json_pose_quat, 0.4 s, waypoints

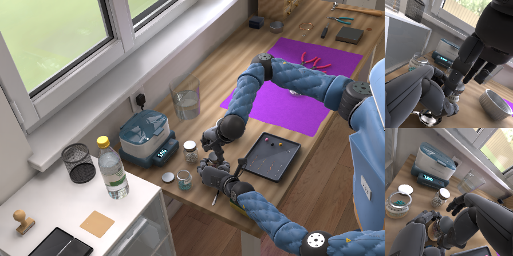R 551 -355 825, 0 0 -100, 26 -97 0, 63, tips 17 7 123, 27 86 125, 6 86 125, -13 40 67. L 549 -352 780, -31 -84 -44, -94 35 0, 42, tips 17 -17 123, 26 -74 125, 6 -76 124, -13 -40 64. Camera 735 634 1847, -9 -74 -66, -97 21 -10
{"right": {"position": [0.551, -0.355, 0.825], "rotation": [0.001, 0.991, 0.132, -0.001], "gripper": 0.063, "thumb": [0.017, 0.007, 0.123], "index": [0.027, 0.086, 0.125], "middle": [0.006, 0.086, 0.125], "ring": [-0.013, 0.040, 0.067]}, "left": {"position": [0.549, -0.352, 0.780], "rotation": [0.436, 0.485, -0.695, 0.302], "gripper": 0.042, "thumb": [0.017, -0.017, 0.123], "index": [0.026, -0.074, 0.125], "middle": [0.006, -0.076, 0.124], "ring": [-0.013, -0.040, 0.064]}}

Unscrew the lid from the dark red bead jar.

{"right": {"position": [0.551, -0.354, 0.824], "thumb": [0.016, 0.007, 0.123], "index": [0.028, 0.086, 0.125]}, "left": {"position": [0.550, -0.352, 0.780], "rotation": [0.431, 0.486, -0.696, 0.307], "gripper": 0.027, "thumb": [0.022, -0.063, 0.105], "index": [0.024, -0.049, 0.117], "middle": [0.006, -0.050, 0.114], "ring": [-0.013, -0.040, 0.060]}}
